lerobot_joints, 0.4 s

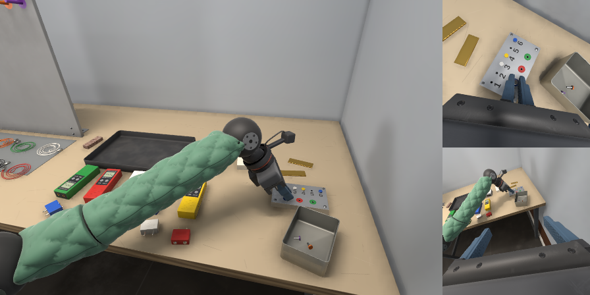R joints -1 26 -13 139 -136 68 -10, 572 -109 276, 57 66 -49, 74 -67 -3, 110. L joints 21 6 4 86 19 -75 154, 898 298 34, 53 -21 -82, -37 -93 0, 9. Torso joints 845. Camera 559 -88 479, 33 79 -52, 92 -40 -3
{"right_j1.pos": -1.3, "right_j2.pos": 25.8, "right_j3.pos": -12.9, "right_j4.pos": 139.5, "right_j5.pos": -135.7, "right_j6.pos": 67.7, "right_j7.pos": -10.0, "right_grip.pos": 100, "left_j1.pos": 20.6, "left_j2.pos": 5.6, "left_j3.pos": 4.2, "left_j4.pos": 85.6, "left_j5.pos": 19.1, "left_j6.pos": -74.8, "left_j7.pos": 153.9, "left_grip.pos": 8, "t1.pos": 844.7}

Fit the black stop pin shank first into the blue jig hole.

{"right_j1.pos": -1.3, "right_j2.pos": 25.8, "right_j3.pos": -12.9, "right_j4.pos": 139.5, "right_j5.pos": -135.7, "right_j6.pos": 67.7, "right_j7.pos": -10.0, "right_grip.pos": 100, "left_j1.pos": 20.5, "left_j2.pos": 5.5, "left_j3.pos": 4.3, "left_j4.pos": 85.4, "left_j5.pos": 19.1, "left_j6.pos": -74.5, "left_j7.pos": 153.8, "left_grip.pos": 18, "t1.pos": 844.7}
